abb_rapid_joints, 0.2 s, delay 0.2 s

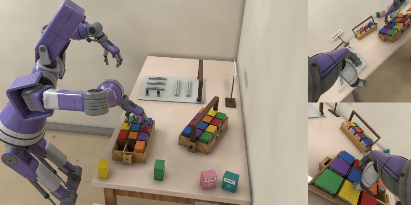R joints 130 32 -113 122 56 -80 108, 480 -73 98, -2 -1 -100, 98 -20 -2, 58, tips 14 11 124, 23 85 125, 6 83 125, -10 42 59. L joints 105 112 -64 131 105 -62 -2, 341 363 223, 0 0 -100, -92 39 0, 54, tips 15 -12 124, 24 -81 125, 6 -81 125, -10 -40 66. Torso joints 432. Base. Camera 521 -1425 1064, 3 85 -53, 100 -4 0
T_ROB_R: MoveAbsJ [129.9,31.9,-113.4,122.3,55.9,-80.0,108.1], vmax, fine, tool0;
T_ROB_R: g_MoveTo 57.5;
T_ROB_R: Set_thumb [13.8,11.0,124.0];
T_ROB_R: Set_index [23.5,84.5,125.4];
T_ROB_R: Set_middle [6.2,82.6,125.0];
T_ROB_R: Set_ring [-10.1,41.8,59.0];
T_ROB_L: MoveAbsJ [104.9,111.9,-64.0,130.9,104.7,-62.4,-1.8], vmax, fine, tool0;
T_ROB_L: g_MoveTo 54.0;
T_ROB_L: Set_thumb [14.8,-12.2,124.3];
T_ROB_L: Set_index [23.6,-81.1,125.4];
T_ROB_L: Set_middle [6.5,-81.3,125.1];
T_ROB_L: Set_ring [-9.8,-40.1,65.6];
Set_torso [431.7];
Set_base [0.0,0.0,0.0];

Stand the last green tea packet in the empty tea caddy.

T_ROB_R: MoveAbsJ [135.1,40.9,-114.1,122.2,59.4,-76.3,98.5], vmax, fine, tool0;
T_ROB_R: g_MoveTo 73.9;
T_ROB_R: Set_thumb [15.2,3.3,123.9];
T_ROB_R: Set_index [24.2,91.5,125.4];
T_ROB_R: Set_middle [6.1,91.7,125.0];
T_ROB_R: Set_ring [-10.1,40.3,66.1];
T_ROB_L: MoveAbsJ [105.0,111.8,-63.7,130.9,104.8,-62.6,-1.7], vmax, fine, tool0;
T_ROB_L: Set_thumb [14.8,-12.0,124.3];
T_ROB_L: Set_index [23.6,-81.3,125.4];
T_ROB_L: Set_middle [6.4,-81.5,125.2];
T_ROB_L: Set_ring [-9.8,-40.2,65.5];
Set_torso [430.8];
Set_base [-0.1,0.1,0.0];
